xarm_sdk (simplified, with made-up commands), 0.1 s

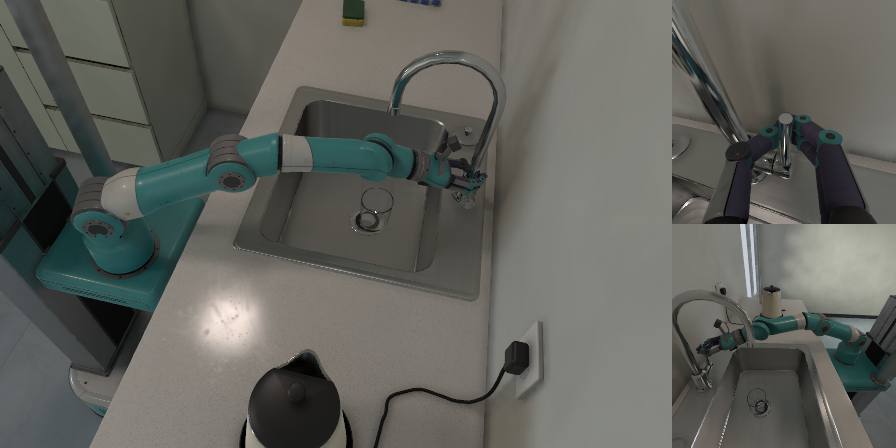R 782 209 1037, 92 27 -28, 28 -96 0, 0, tips 0 -2 121, 10 2 121, -10 3 122. Camera 607 -515 1791, -8 58 -81, 98 21 5
arm.set_servo_cartesian([781.8, 209.4, 1037.1, -179.6, -73.8, 15.7])
arm.set_gripper_position(0)
arm.move_thumb(0.0, -2.3, 120.9)
arm.move_index(9.7, 1.8, 120.8)
arm.move_middle(-9.7, 3.3, 121.8)

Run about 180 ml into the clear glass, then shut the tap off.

arm.set_servo_cartesian([771.7, 209.0, 1033.1, -180.0, -71.8, 16.3])
arm.move_thumb(0.0, 10.4, 114.1)
arm.move_index(9.7, -4.9, 117.7)
arm.move_middle(-9.7, -6.3, 117.3)
